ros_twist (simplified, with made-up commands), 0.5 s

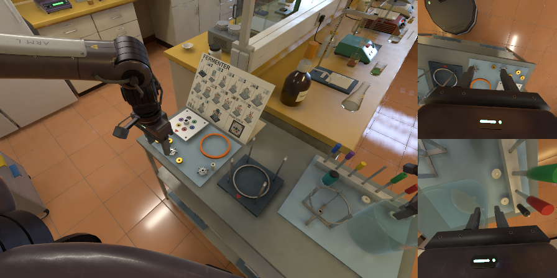R 506 -506 123, 0 1 -100, 77 -63 -1, 32. L 428 276 273, 0 0 -100, 36 93 0, 61. Base. Camera 129 21 750, 60 19 -78, 29 -96 0

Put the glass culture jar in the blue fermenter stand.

right_twist: {linear: {x: -0.001, y: 0.001, z: -0.013}, angular: {x: 0.00, y: 0.00, z: 0.00}}
right_gripper: {position: 0.000}
left_twist: {linear: {x: 0.000, y: 0.000, z: 0.000}, angular: {x: 0.00, y: 0.00, z: 0.00}}
left_gripper: {position: 0.061}
cmd_vel: {linear: {x: 0.000, y: 0.000}, angular: {z: 0.000}}
